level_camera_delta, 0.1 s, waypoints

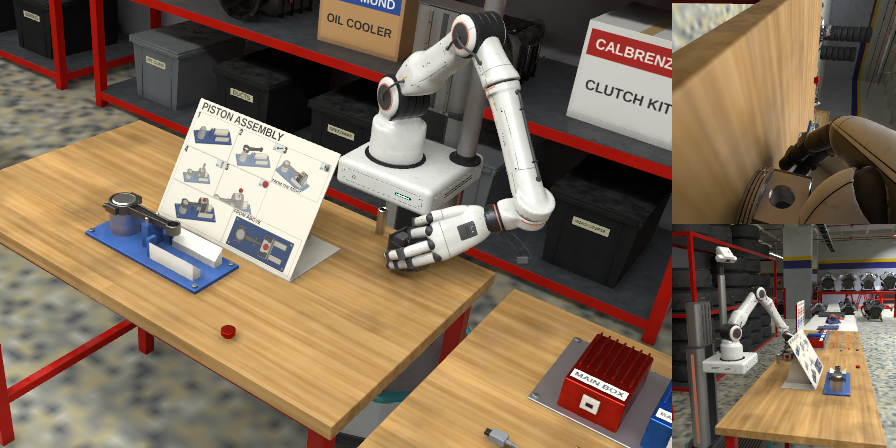R 267 974 1580, -59 56 58, -71 0 -71, 121, tips 21 -5 177, 34 137 178, 9 137 178, -14 56 89, -31 56 82. Camera 1009, 5 50 86, 100 -9 0

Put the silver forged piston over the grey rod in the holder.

R500501501508500508501t500500500i500500500m500501500r500500504l501499502
